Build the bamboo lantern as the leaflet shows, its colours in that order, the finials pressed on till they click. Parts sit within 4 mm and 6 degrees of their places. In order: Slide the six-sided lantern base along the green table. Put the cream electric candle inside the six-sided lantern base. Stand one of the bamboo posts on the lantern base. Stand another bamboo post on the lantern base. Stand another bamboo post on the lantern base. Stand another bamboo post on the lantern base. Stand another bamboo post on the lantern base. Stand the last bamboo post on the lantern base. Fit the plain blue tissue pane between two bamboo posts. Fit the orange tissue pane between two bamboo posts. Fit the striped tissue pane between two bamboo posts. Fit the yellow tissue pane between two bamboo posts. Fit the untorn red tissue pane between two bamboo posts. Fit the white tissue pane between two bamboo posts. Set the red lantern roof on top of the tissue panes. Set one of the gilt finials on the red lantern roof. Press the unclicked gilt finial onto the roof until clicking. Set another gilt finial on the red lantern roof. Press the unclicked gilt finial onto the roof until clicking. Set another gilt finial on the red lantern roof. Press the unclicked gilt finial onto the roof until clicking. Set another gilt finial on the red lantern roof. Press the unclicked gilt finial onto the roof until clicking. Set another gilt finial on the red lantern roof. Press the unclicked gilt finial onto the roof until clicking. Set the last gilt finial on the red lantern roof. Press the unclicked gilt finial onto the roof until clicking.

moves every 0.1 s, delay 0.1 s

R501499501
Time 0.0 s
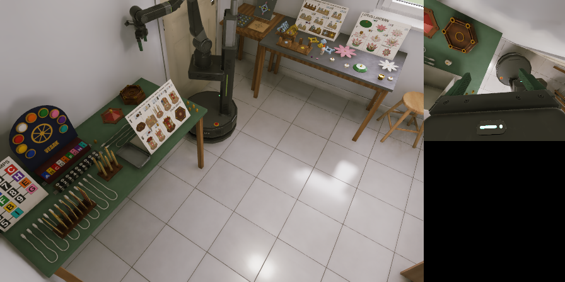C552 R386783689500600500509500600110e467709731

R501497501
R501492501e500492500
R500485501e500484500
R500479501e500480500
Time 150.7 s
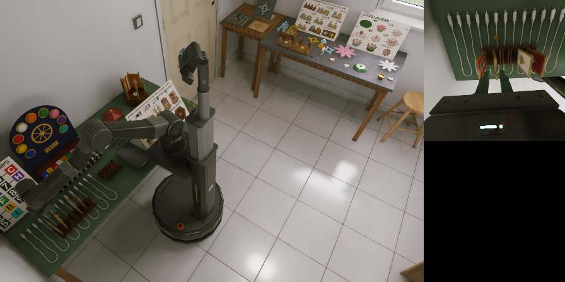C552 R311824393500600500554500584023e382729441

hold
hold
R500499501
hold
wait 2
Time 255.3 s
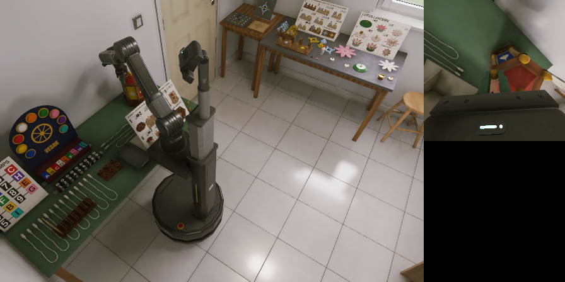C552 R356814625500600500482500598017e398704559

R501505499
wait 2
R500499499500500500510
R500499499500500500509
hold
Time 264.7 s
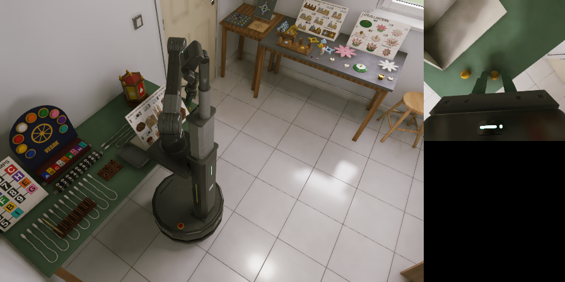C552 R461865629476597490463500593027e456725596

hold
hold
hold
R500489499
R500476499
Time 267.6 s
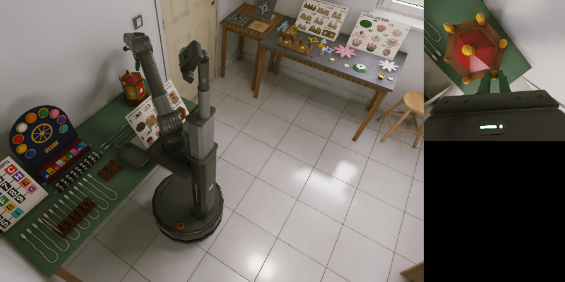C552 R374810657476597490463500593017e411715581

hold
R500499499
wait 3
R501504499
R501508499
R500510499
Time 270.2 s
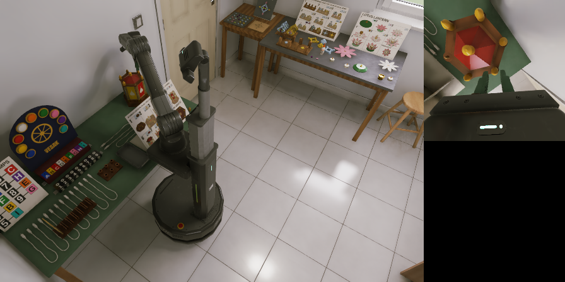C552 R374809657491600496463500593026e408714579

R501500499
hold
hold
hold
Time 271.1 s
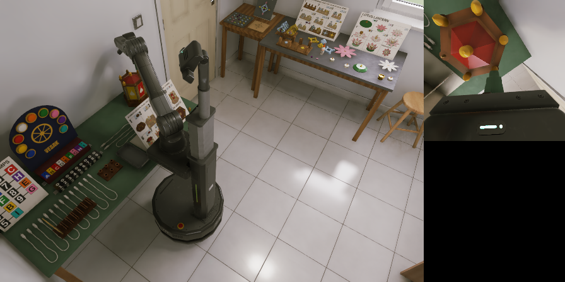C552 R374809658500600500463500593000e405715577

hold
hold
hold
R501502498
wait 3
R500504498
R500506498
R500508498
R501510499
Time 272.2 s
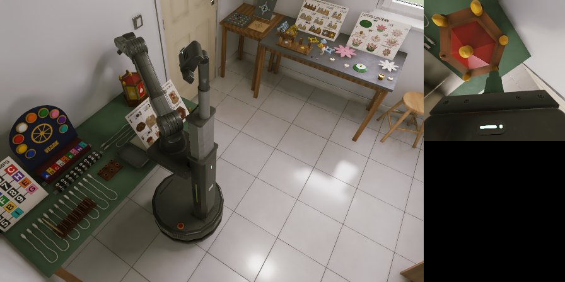C552 R374810658500600501463499593000e405715577

hold
R501509498
hold
R500509498
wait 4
R501500498
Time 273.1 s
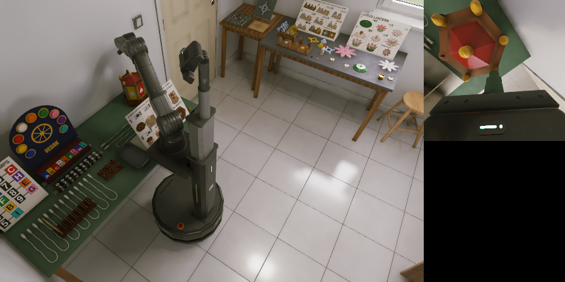C552 R374810658499600501463499593000e405715577

R502491498499500500533
R508479500
R518473501499500502500
R535487502499500503500
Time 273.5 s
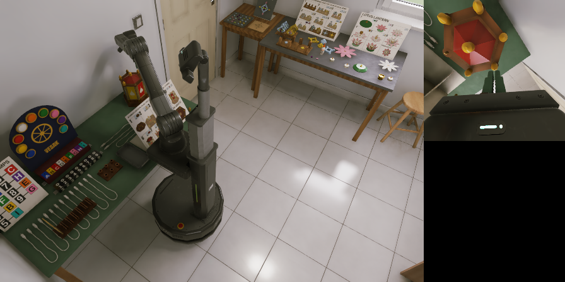C552 R378803658498600499463500593025e408712576

R550506502499500503500
R557514497499500503500
R559514492499500503500
R559513485499500503500
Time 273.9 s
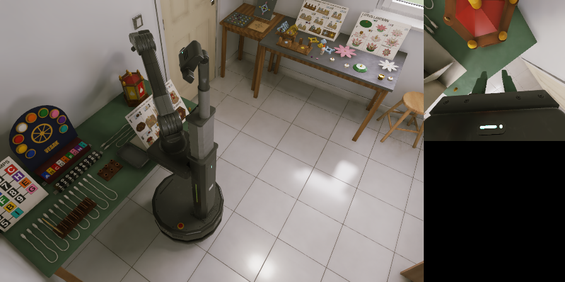C552 R399807658494600498463500593033e417709577

R558513479499500503500
R555512474499500503500
R553511470499500503500
R552511465499500502500
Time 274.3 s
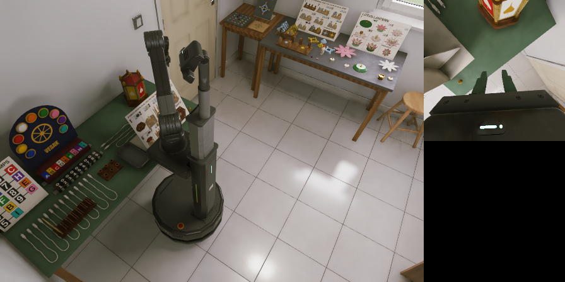C552 R427813647488599496463499593033e434701574

R550510462499500502500
R547509459498500502500
R545510458498500502500
R543516458499500503500
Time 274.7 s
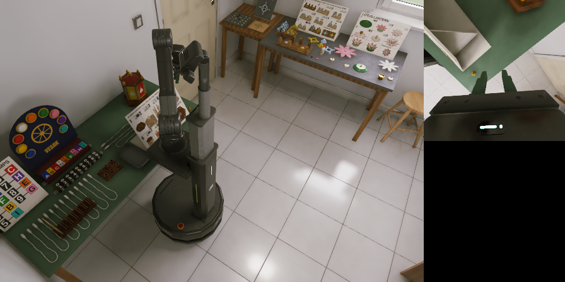C552 R449818630484599494463500593033e445696568

R539524459499500503500
R532537466498500503500
R524548474498500503500
R515555484499500502500
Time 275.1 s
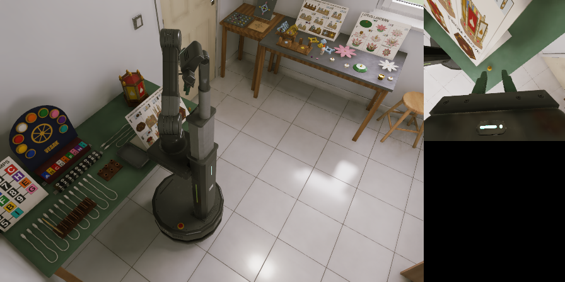C552 R462831617479598492463500593033e453697569

R508556490499500502500
R503547495499500502500
R501533498
R499517499
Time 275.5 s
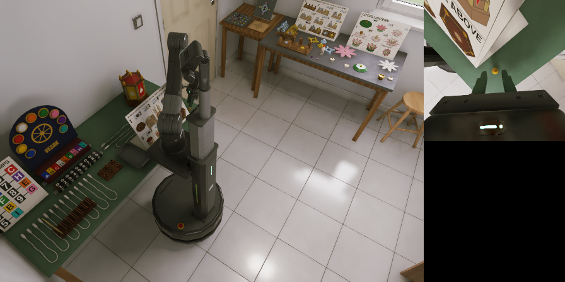C552 R466854613476597490463500593033e459710585

R499505499500500500500
hold
hold
hold
hold
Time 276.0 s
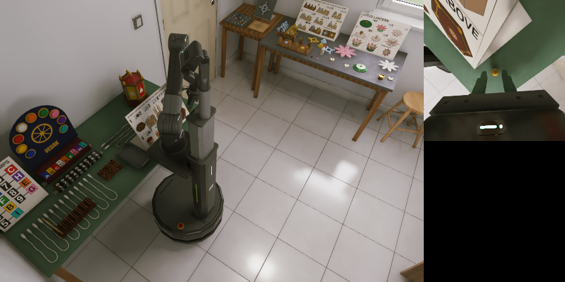C552 R466857613476597490463500593033e460714588

hold
hold
hold
R499499499
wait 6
R499508500
R499516500
R500518500
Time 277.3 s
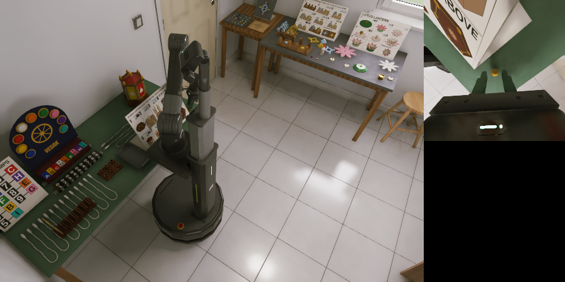C552 R465858613476597490463500593033e460715589

R500516500
R500510500
hold
hold
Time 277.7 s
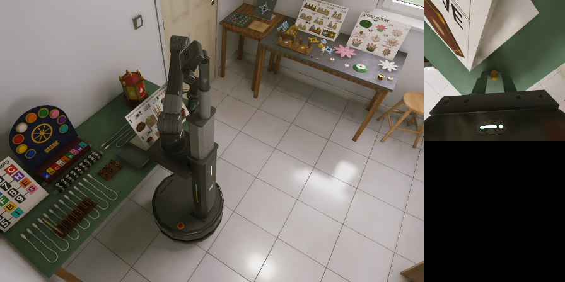C552 R465865613476596490463500593033e460720593

R500499499500500500467
hold
hold
hold
hold
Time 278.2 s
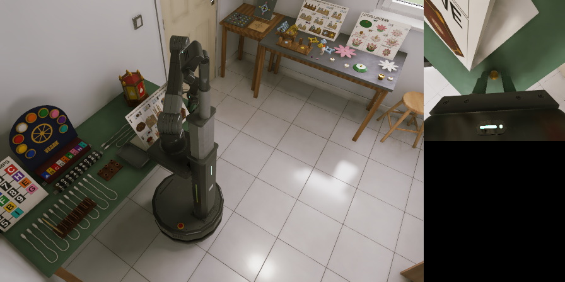C552 R465865613476596490463500593021e461720593

hold
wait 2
R499489499
R499476499
R500459499501502500500
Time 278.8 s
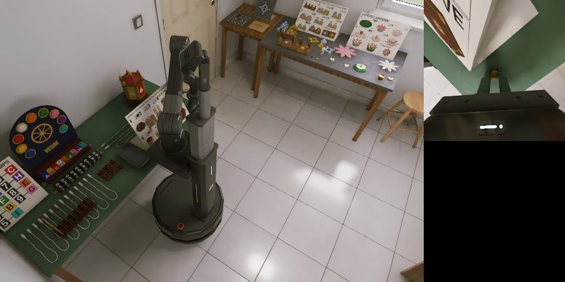C552 R465861613476596490463500593017e460716590

R500446500500504500500
R500440499500505500500
R499438500500505500500
R499437500499505500500
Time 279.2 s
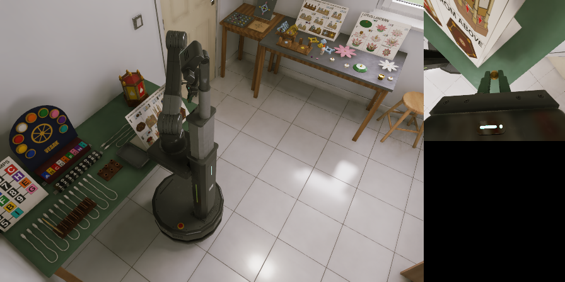C552 R465841613475597492468499595017e458703577

R499437500499506500500
R497437500500506501500
R491439501500506501500
R479444502499506500500
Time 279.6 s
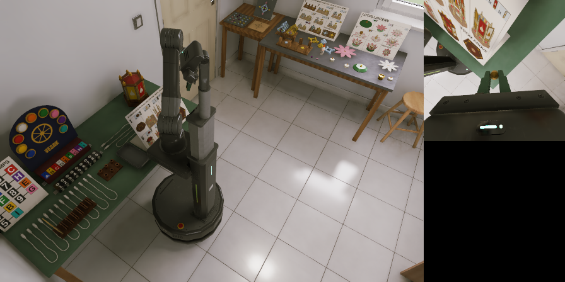C552 R465813614475597495477499597017e455689557

R466451504499507500500
R452465506500507500500
R443480508500507501500
R439494508500507501500
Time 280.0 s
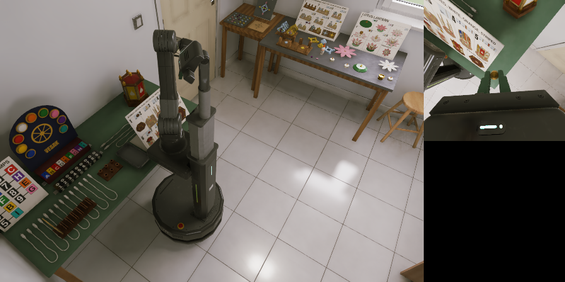C552 R451792615475597497487500599017e448683542

R437503508500506501500
R437506508500505501500
R437507508501505501500
R437508507501506501500
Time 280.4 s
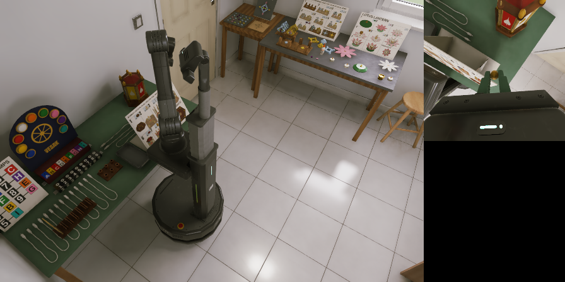C552 R420792620474597499497500600017e437683543

R437508507500506501500
R438508508500505500500
R439510508500505500500
R443518507501506501500
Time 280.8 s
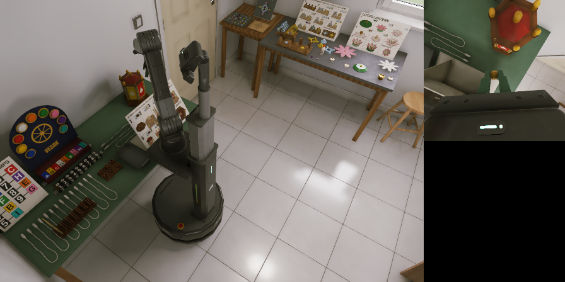C552 R392795623475597501506500600017e426687548

R452528506501506501500
R471532504500505501500
R488529502500503501500
R498517500501502501500
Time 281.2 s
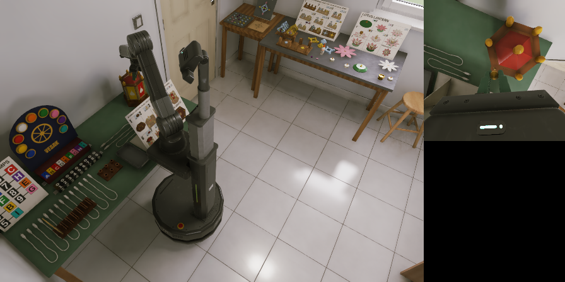C552 R375806625475597503513500599017e417692554

R500505499
hold
hold
hold
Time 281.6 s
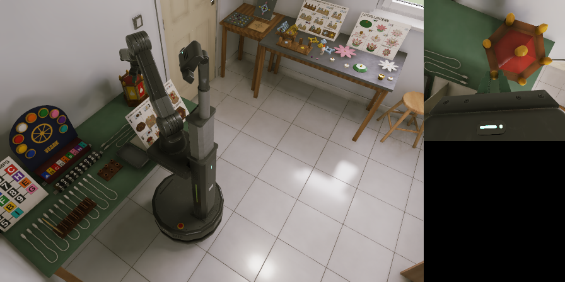C552 R374810625474596504515500599017e415694556

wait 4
R501499498
R502499498
hold
hold
hold
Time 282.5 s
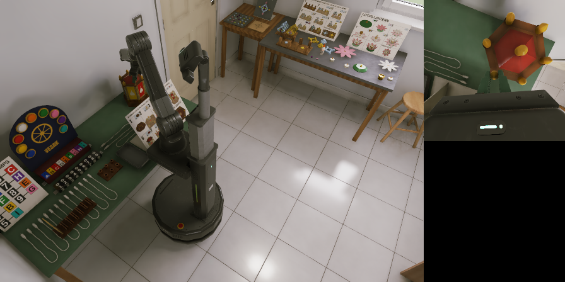C552 R375810625474596504515500599017e416694556

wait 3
R500504498
R500508498
R500510498
R500509499
R500505499
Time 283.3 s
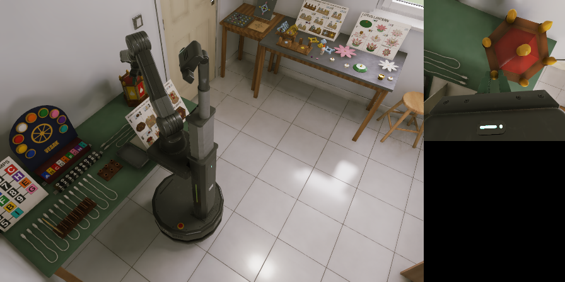C552 R375813625474596504515500599017e415695557

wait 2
R501499499
R501499499500500500510
R501499499500500500509
hold
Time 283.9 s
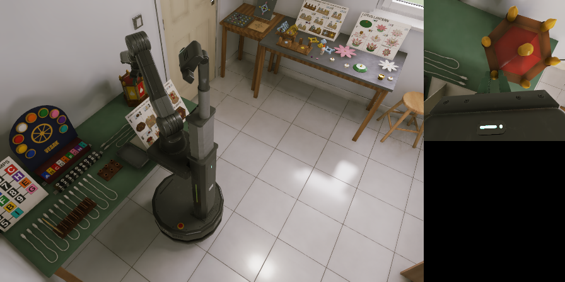C552 R375815625474597504515500599017e414696558

hold
hold
hold
R500498498
R500490498
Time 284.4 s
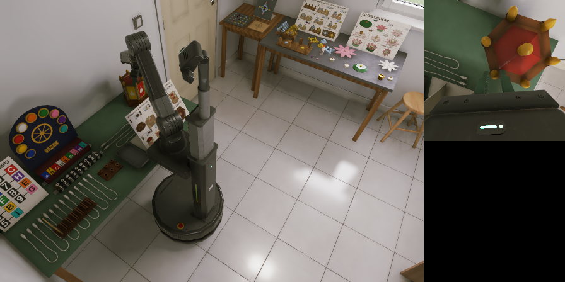C552 R375815625474597504515500599026e414696558

R500482499500500499500
R501483499499500496500
R500489499499500492500
R500496499498500485500
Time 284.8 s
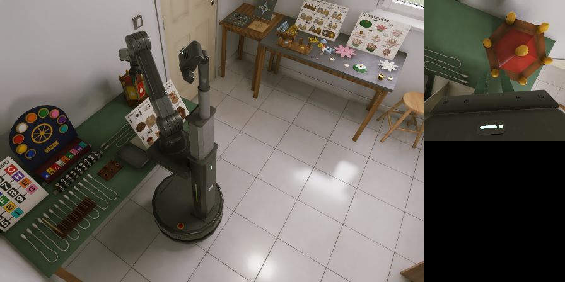C552 R375809625477597503515500599026e415694555

R501500498497500480474
R500501499498500486500
hold
hold
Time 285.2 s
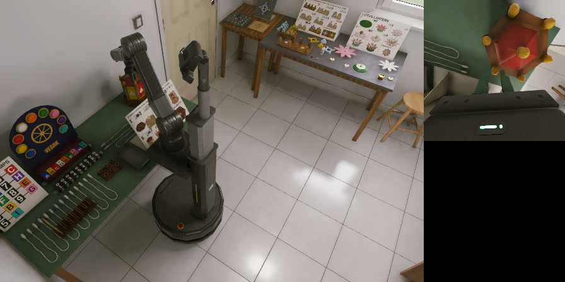C552 R374809625499600500515500599016e409697556

R501499499500500500500
R500501499
R500502499
R501502499
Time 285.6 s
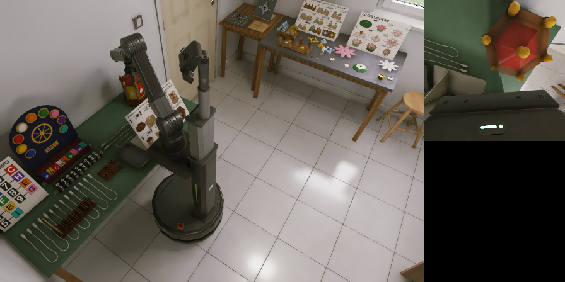C552 R375809625500600500515500599000e408697556

R501502499
hold
R500502499
hold
hold
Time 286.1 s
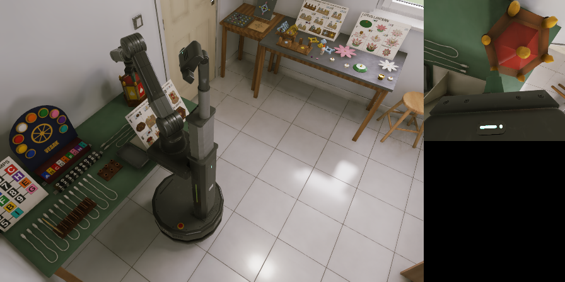C552 R375809625500600500515500599000e408697557

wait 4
R500504499
R500506499
R501508498
R501509498
hold
hold
hold
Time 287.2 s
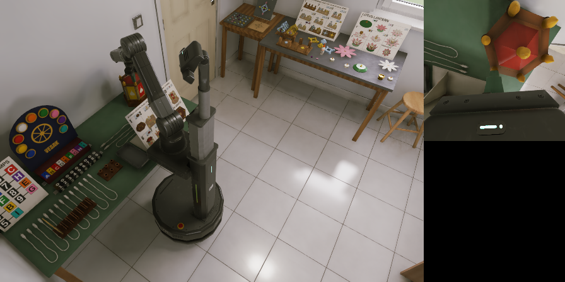C552 R375810625500600501515499599000e408698557

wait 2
R501500499
R500489500499500500540
R498472511500500500540
R496458521500500500540
R495453526500500500540
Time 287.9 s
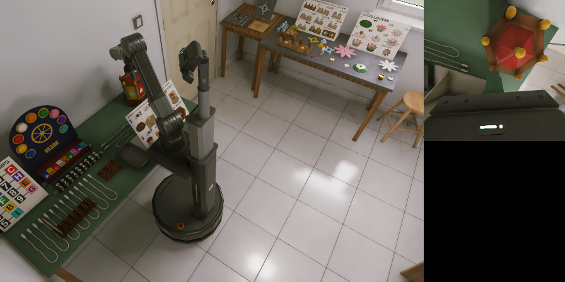C552 R374804627500600500515500599000e409697556

R495454526500500500540
R497462520500500500540
R498473514500500500523
R499486507
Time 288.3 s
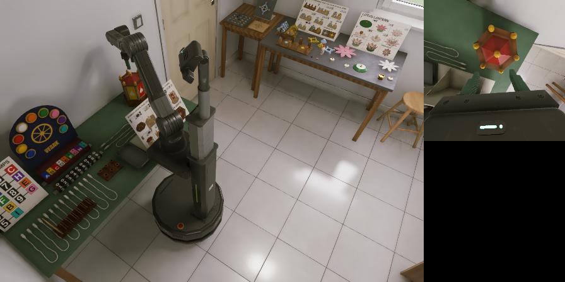C552 R372784639500600500515500599080e410698559

R500495501
hold
hold
hold
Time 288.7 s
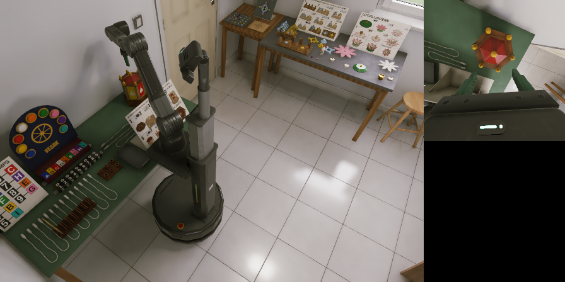C552 R372781640500600500515500599080e410698559

hold
hold
hold
hold
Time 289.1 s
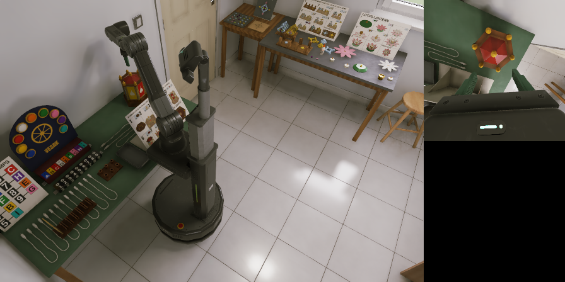C552 R372782640500600500515500599080e410698559

hold
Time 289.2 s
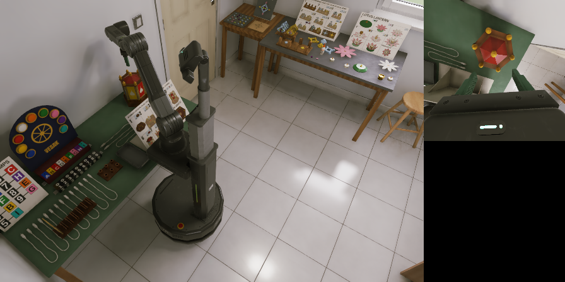C552 R372782640500600500515500599080e410698559

hold
hold
hold
hold
hold
hold
R500499499
done
